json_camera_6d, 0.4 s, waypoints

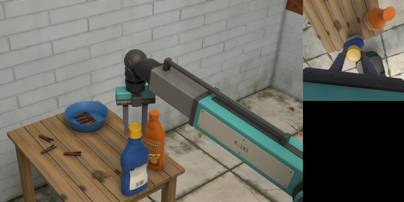R -57 101 1555, -3 86 52, 99 -5 14, 48. Camera 1887, 3 -85 -52
{"arm": {"position": [-0.057, 0.101, 1.555], "rotation": [-0.148, -0.514, 0.845, 0.989, -0.054, 0.140], "gripper": 0.048}}

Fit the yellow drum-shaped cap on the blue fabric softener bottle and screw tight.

{"arm": {"position": [-0.058, 0.116, 1.563], "rotation": [-0.151, -0.513, 0.845, 0.988, -0.055, 0.143], "gripper": 0.038}}
